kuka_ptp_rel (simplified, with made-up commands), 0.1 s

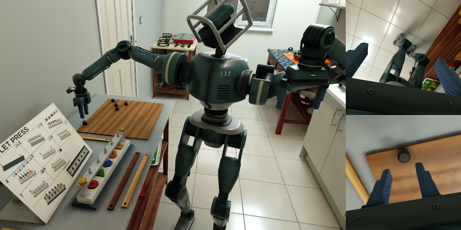R joints 30 105 -68 74 -63 60 37, 230 -700 78, 1 1 -100, -95 -30 -1, 40. L joints 157 66 -120 104 -57 115 -111, 336 350 424, 0 0 -100, 50 -86 0, 110. Torso joints 395. Base. Camera 1129 290 740, -80 -38 -47, -44 90 3

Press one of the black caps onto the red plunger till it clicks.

R: PTP_REL {A1 -0.11, A2 -0.66, A3 -0.44, A4 -0.85, A5 0.26, A6 -0.40, A7 -0.55}
L: PTP_REL {A1 -0.01, A2 -0.06, A3 0.01, A4 0.00, A5 0.03, A6 -0.03, A7 0.04}
